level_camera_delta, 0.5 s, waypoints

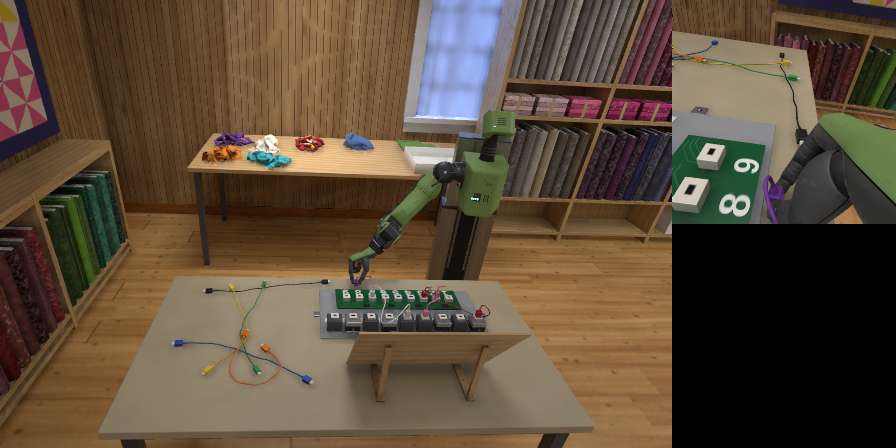R 132 926 1270, -7 90 -42, -99 -1 16, 2, tips 15 33 124, 16 57 126, 7 45 63, -10 44 55. Base. Camera 1801, 3 47 88, 100 -6 0

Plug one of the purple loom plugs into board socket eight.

R500489499500500500498t501513496i502485495m500500500r500499501 B500500500
